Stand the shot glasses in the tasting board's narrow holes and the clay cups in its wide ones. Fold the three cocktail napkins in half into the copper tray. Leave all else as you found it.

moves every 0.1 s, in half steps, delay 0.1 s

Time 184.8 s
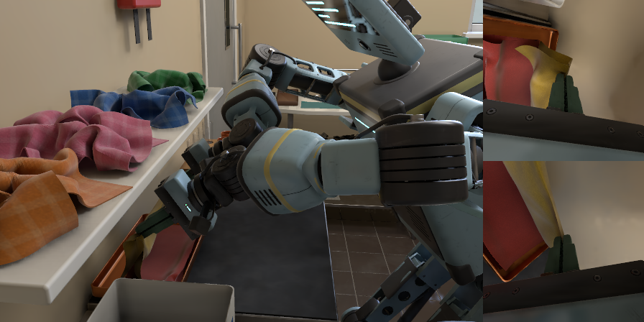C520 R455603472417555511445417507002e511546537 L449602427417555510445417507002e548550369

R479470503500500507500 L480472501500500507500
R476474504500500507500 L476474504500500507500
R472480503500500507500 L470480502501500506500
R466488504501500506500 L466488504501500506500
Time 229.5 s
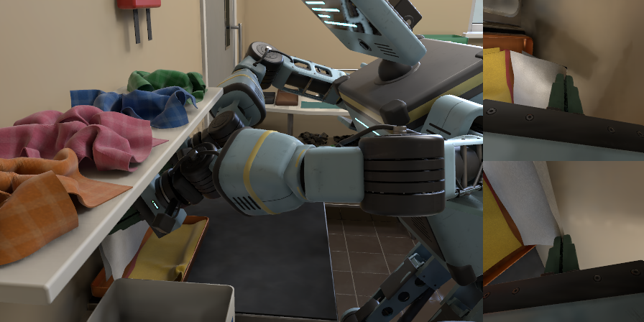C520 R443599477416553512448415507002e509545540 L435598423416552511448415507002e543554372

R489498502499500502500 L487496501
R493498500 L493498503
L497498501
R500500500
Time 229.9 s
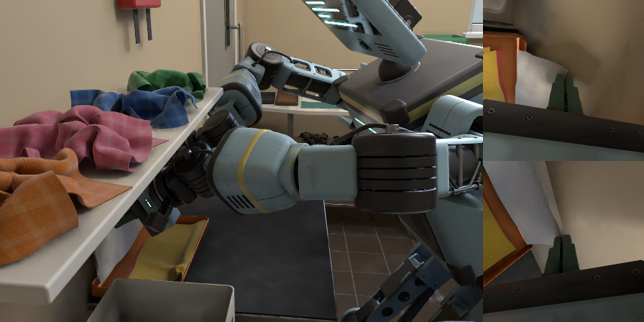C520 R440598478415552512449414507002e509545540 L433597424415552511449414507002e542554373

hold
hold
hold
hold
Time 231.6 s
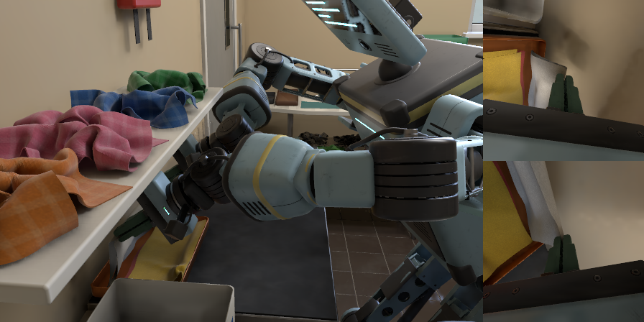C520 R450603476418556511445417508002e509545540 L442602422418556511445417507002e546554369

R508508498e501498498 L508508498e503506495
Le502506497
hold
R500498500
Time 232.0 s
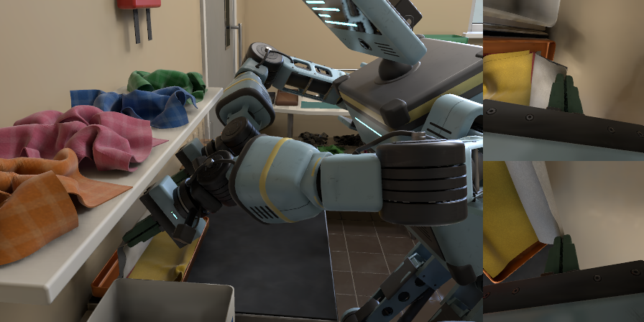C520 R452605476419558511443418508002e509545540 L445604421419558512443419508002e548554368

hold
hold
hold
R502502501501500498500 L503502499
R504506500 L506506499499498497500
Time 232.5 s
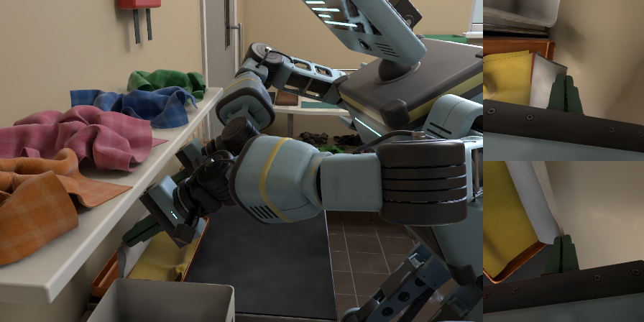C520 R452605476419558511443419508002e509545540 L445604422419558512443418508002e548554368

R510512499499500497500 L510512499
R513516499499500494500 L513516501499500497500
R517522499499500494500 L520522499499500494500
R523526498499500494500 L524526496498500492500
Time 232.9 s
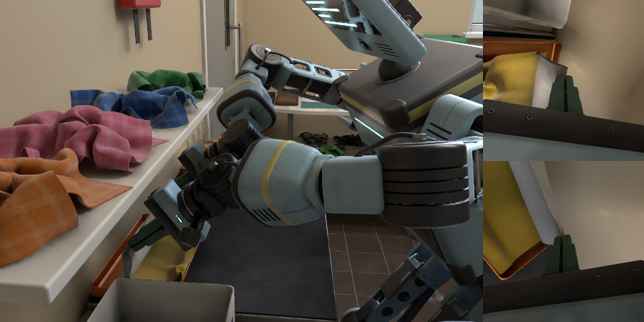C520 R454607476421560511441420508002e509546540 L447606422420559511441420508002e548555367

R525528497500498493500 L527526496498500492500
R527526496498500492500 L527526496500500493500
R525526497498500492500 L525526497500500493500
R527526496500500493500 L525528497498500492500
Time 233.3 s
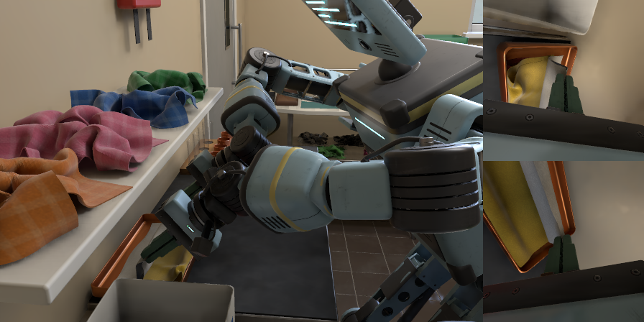C520 R460614475424565510436424509002e508548540 L453613421424564510436424509002e550555365

R525526497500500493500 L528526497498500492500e507510493
R525526497500500493500 L527524496500498493500e508514491
R523522498500500493500 L522520495500498493500
R518516497500500493500 L518518497500500493500
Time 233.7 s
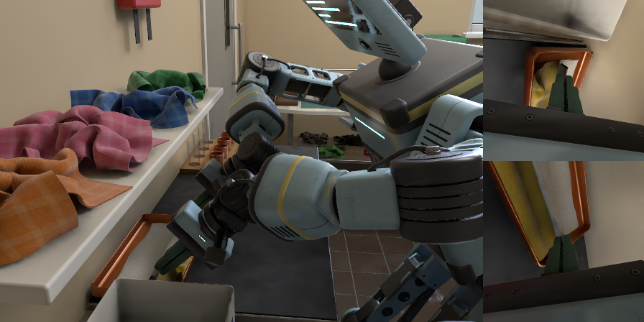C520 R466619474428569510432427509002e508550539 L459618420428569509432427509002e552557364

R511510498499500494500 L513512499
R506506499 L507506500499500497500
R503504499
L500500500
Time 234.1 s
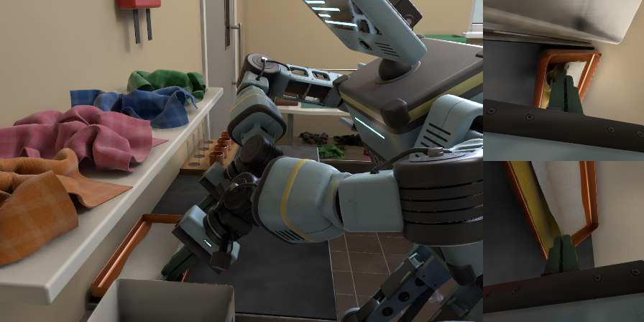C520 R468621474430571509430430509002e508552539 L461620419430571509430429509002e552558363

hold
hold
R506500499 L504500498
R508500498 L508502498502502501500
R506500499
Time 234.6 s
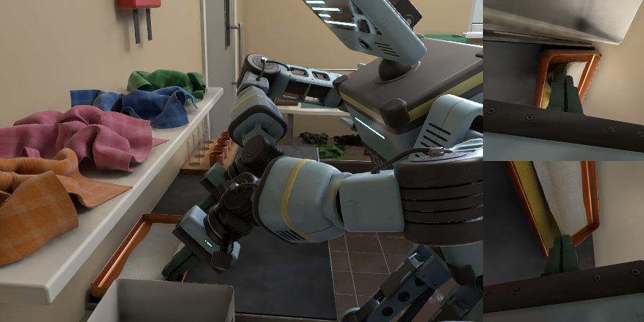C520 R469622474430571509430430509002e508552539 L462620419430571509430430509002e553558363

hold
hold
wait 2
R500500500500500500515 L500500500499500502515
hold
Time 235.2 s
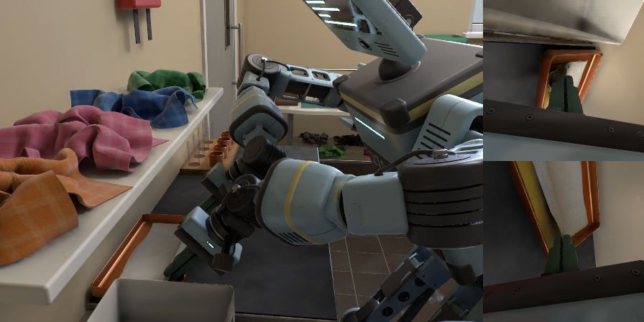C520 R470621473430571509430429509002e508552539 L462621419430571510430429509002e554558362

hold
hold
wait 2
R503498499499500502500 L503498499499500497500
R508494498 L506492499
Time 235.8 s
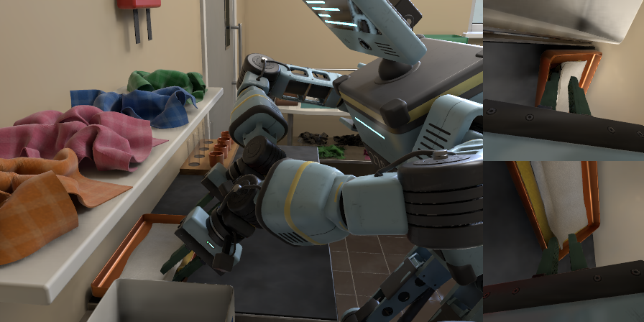C520 R470622473430571509430429509017e508552539 L462621419430570510430429510016e553558362

R513486499 L513486499
R518480497 L518480497
R525474497 L527472496
R531468496499500497505 L531468496499498497505
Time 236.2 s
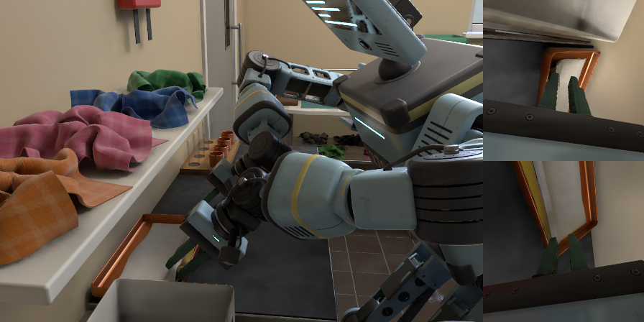C520 R472619473430570509430429510017e508550539 L465618419430571509430430510017e556556361

R535468497500500493500 L535468497500498493500
R538472496499500490511 L537470495499500490508
R539474494499500487500 L539474494497500486500
R539474494498500484510 L538476493498500484510e518490495
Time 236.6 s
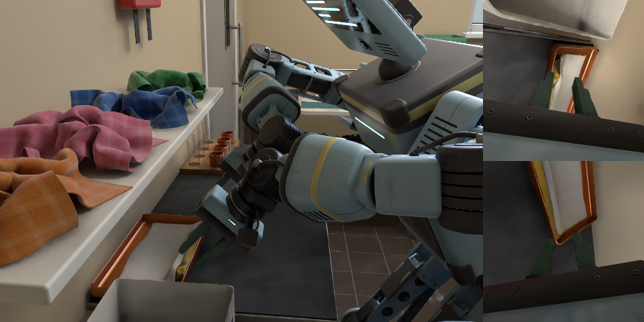C520 R481611472434574508426433510030e509546539 L474610418434575508426434510030e561553359

R531478496499500487500 L531478496499500487500
R525484497499500490505 L524482496499500490505
R518490497500500493500e504488500 L516488498499500494500
R511494498500500496500 L510494499498500496500
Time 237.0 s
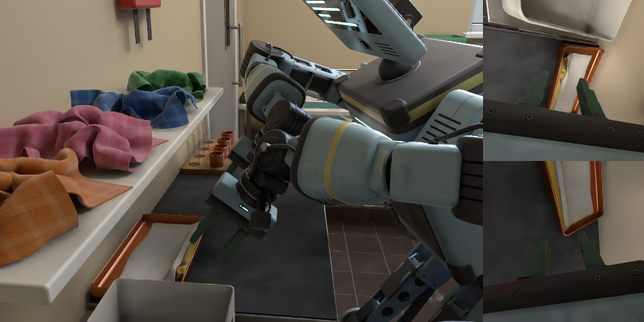C520 R488607471440580507421440511045e510543540 L480606417441580508420441510045e565550357

L504496500499500497500
hold
hold
R503496499499500497515 L504498498500500500515
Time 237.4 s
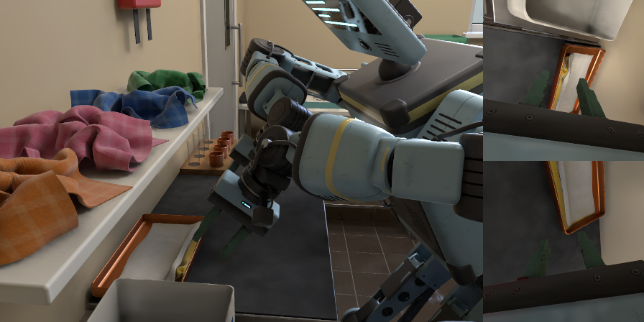C520 R488606471442581508420441511045e510542540 L481605417442581507419442510045e566550357

R509492501499498494535 L511496498499500497535
R515486503497498493500 L519490496499500494500
R524482503498498492531 L527482496498498492533
R536476504500498486500 L538474493499496487500
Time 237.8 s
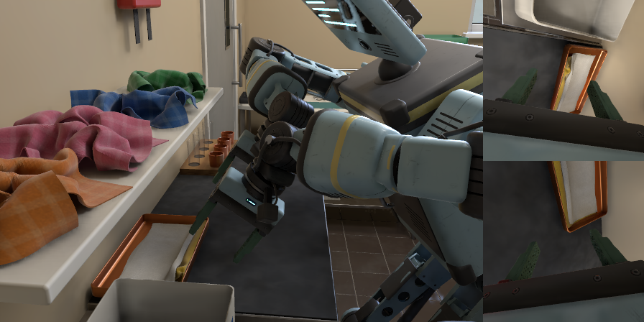C520 R491604471445583506417445510087e510541541 L484603416445583507418444511086e567549357

R543470504499498483516 L545470493499496483516
R544468505499498483500 L548468493497498482500
R543468504499496483500 L548468493497498482500
R536472504498498484500 L542472494498498484500
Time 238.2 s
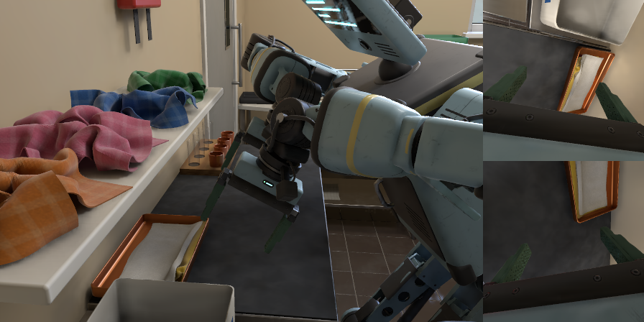C520 R499598472454589505412454509110e511539544 L493597415454588505412453510110e571546356

R528480504498498489500 L532478494499498487500
R519488500500498493500 L519486496
R510492499500500496500 L511492498500498496500
R504496500
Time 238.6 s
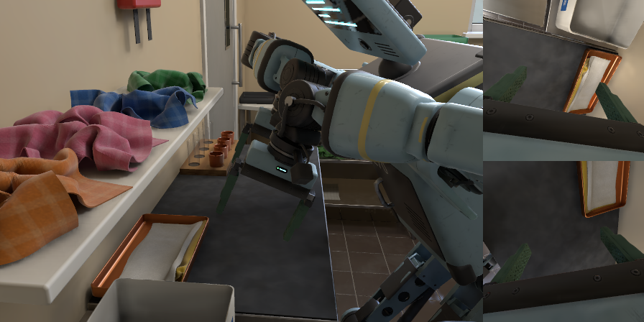C520 R506593472462593503408462508110e511537546 L501592414462592504408462509110e575544356

hold
hold
R500500500
hold
